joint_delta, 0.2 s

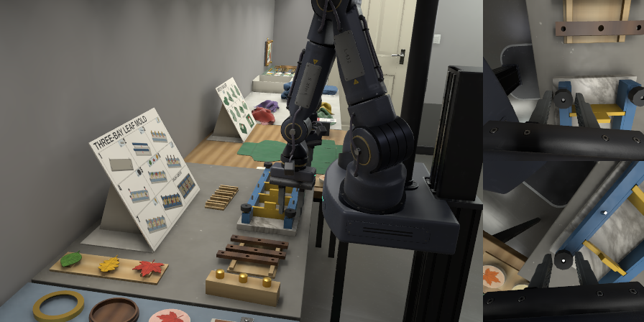R joints 15 19 1 145 -62 22 -87, 252 -255 68, 0 0 -100, 74 67 0, 35. L joints -53 39 -37 142 14 13 89, 260 125 68, 0 0 -100, 99 -14 0, 36. Torso joints 589. Base. Camera 191 1263 570, 17 -94 -31, -98 -19 3

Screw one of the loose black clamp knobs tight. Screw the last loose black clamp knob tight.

R532499534500491510322465 L475511471499584509597464 B500500500
